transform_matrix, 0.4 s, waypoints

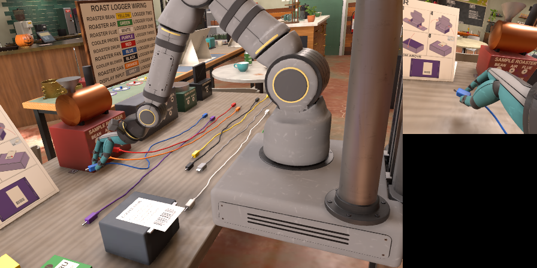R 557 79 82, 29 53 -80, 91 -41 6, 3, tips 14 28 105, 13 49 105, 6 37 54. Base. Camera -48 617 448, 43 -82 -37, -90 -44 -8
matrix: 0.291 0.912 0.290 0.557 0.745 -0.406 0.530 0.079 0.601 0.062 -0.797 0.082; gripper: 0.003; thumb: 0.014 0.028 0.105; index: 0.013 0.049 0.105; middle: 0.006 0.037 0.054
base: 0.000 0.000 0.000

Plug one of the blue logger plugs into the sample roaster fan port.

matrix: 0.510 0.714 0.479 0.556 0.597 -0.695 0.401 0.012 0.619 0.082 -0.781 0.082; gripper: 0.000; thumb: 0.015 0.040 0.101; index: 0.015 0.038 0.101; middle: 0.006 0.037 0.053
